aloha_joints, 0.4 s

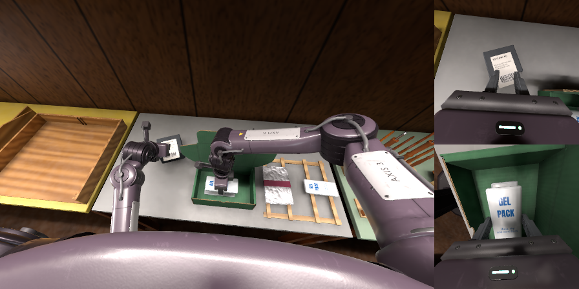R joints 75 8 -110 85 -67 -14 78, 394 12 75, 0 0 -100, 100 -1 0, 66. L joints -13 -3 13 118 -19 -63 6, 503 272 166, 64 0 -77, 0 -100 0, 32. Torso joints 818. Base. Camera 127 7 758, 57 5 -82, 9 -100 0
[-0.234, -0.060, 0.229, 2.052, -0.324, -1.103, 0.107, 0.29, 1.304, 0.137, -1.924, 1.490, -1.164, -0.237, 1.364, 0.60, 0.818, 0.000, 0.000, 0.000]

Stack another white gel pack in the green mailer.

[-0.235, -0.060, 0.229, 2.053, -0.324, -1.103, 0.107, 0.29, 1.234, 0.094, -1.963, 1.377, -1.094, -0.257, 1.301, 0.57, 0.818, 0.000, 0.000, 0.000]
